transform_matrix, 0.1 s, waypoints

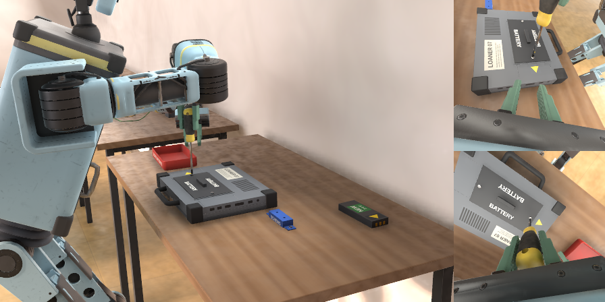R 360 148 205, -2 -2 -100, -84 55 1, 33. L 383 277 118, -13 -75 -64, -99 17 0, 30. Base. Camera 173 -1448 584, 18 94 -28, 98 -20 -5
right matrix: -0.549 -0.836 -0.023 0.360 -0.835 0.549 -0.019 0.148 0.029 0.009 -1.000 0.205; gripper: 0.033
left matrix: -0.112 -0.985 -0.129 0.383 -0.635 0.171 -0.754 0.277 0.765 -0.002 -0.644 0.118; gripper: 0.030
base: 0.000 0.000 0.000

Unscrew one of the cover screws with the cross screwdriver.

right matrix: -0.831 -0.555 -0.034 0.359 -0.555 0.832 -0.008 0.147 0.033 0.013 -0.999 0.207; gripper: 0.000
left matrix: -0.112 -0.985 -0.129 0.384 -0.635 0.171 -0.754 0.277 0.765 -0.003 -0.645 0.119
